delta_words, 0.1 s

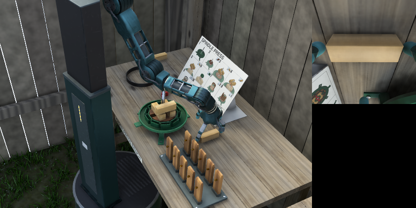R 246 1263 1382, -12 97 23, -99 -13 4, 132, tips 0 -75 152, 64 37 153, -65 37 153. Base. Camera 1302, 0 63 78, 100 -1 0

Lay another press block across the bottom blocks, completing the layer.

R right 0 tipaway 0 close 2t500503501i495497501m500500500 B500500500
